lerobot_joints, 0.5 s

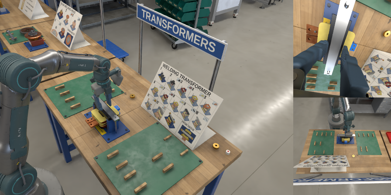R joints -20 16 102 -2 57 108, 528 173 130, 11 1 -99, 99 6 11, 40. Torso joints 35. Base. Camera 124 -666 929, 48 61 -63, 81 -59 4
{"j1.pos": -20.1, "j2.pos": 15.6, "j3.pos": 101.7, "j4.pos": -2.2, "j5.pos": 56.7, "j6.pos": 108.0, "grip.pos": 44, "t1.pos": 34.6, "forward.pos": 0.0, "left.pos": 0.0, "turn_left.pos": 0.0}

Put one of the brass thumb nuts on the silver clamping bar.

{"j1.pos": -25.0, "j2.pos": 23.2, "j3.pos": 89.7, "j4.pos": -11.5, "j5.pos": 54.0, "j6.pos": 92.1, "grip.pos": 53, "t1.pos": 34.5, "forward.pos": 0.0, "left.pos": -0.1, "turn_left.pos": 0.0}
